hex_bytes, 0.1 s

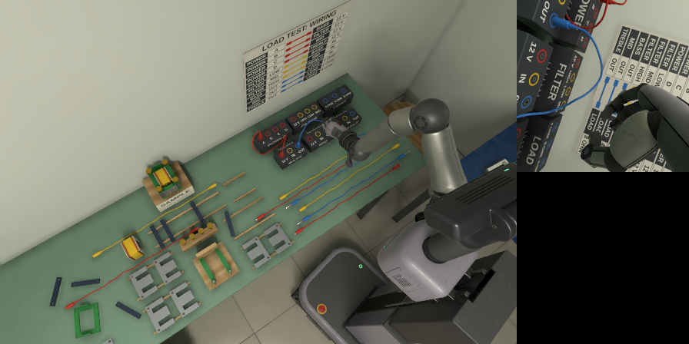R 295 1162 699, 26 58 77, -93 -7 36, 11, tips 14 23 90, 15 56 91, 5 36 62, -8 34 55. Base. Camera 1329, 1 92 40, 100 -1 0

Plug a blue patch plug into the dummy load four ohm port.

7C676C8A78AF82D88FDED800800800800800800800800800800800800800800800
